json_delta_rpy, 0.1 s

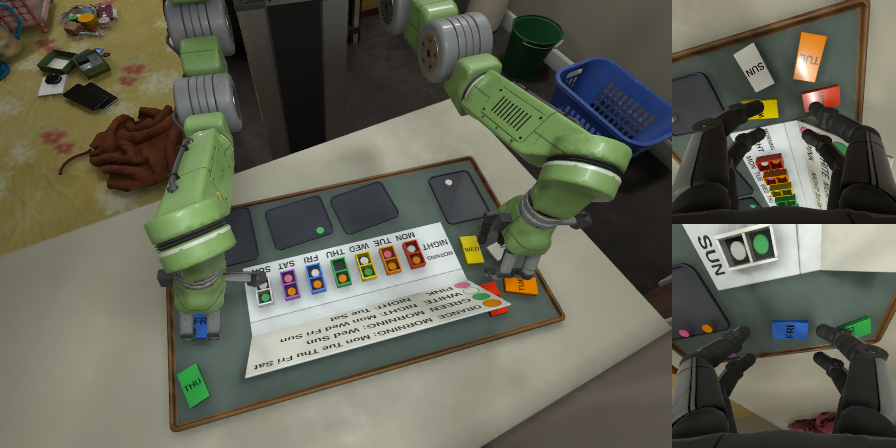R 591 -280 80, -3 -25 -97, 99 -13 0, 73, tips 19 -45 147, 18 44 147, -18 44 147, -18 -44 146. L 621 242 83, -1 0 -100, 97 -24 -1, 49, tips 18 35 147, 18 -30 147, -18 -30 147, -18 31 146. Base. Camera 810 -107 666, -48 12 -87, 23 97 0

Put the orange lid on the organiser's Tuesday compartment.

{"right": {"position": {"x": 1.5, "y": -7.5, "z": -5.7}, "rotation": {"roll": -1.0, "pitch": 0.1, "yaw": -0.1}}, "left": {"position": {"x": 7.8, "y": 9.7, "z": -4.4}, "rotation": {"roll": -0.1, "pitch": 0.1, "yaw": -1.1}, "grip": 0.34, "thumb": {"thumb_x": 0.0, "thumb_y": 3.3, "thumb_z": 0.8}, "index": {"index_x": 0.0, "index_y": -7.7, "index_z": 1.1}, "middle": {"middle_x": 0.0, "middle_y": -7.4, "middle_z": 1.1}, "ring": {"ring_x": 0.0, "ring_y": 7.5, "ring_z": 1.1}}}
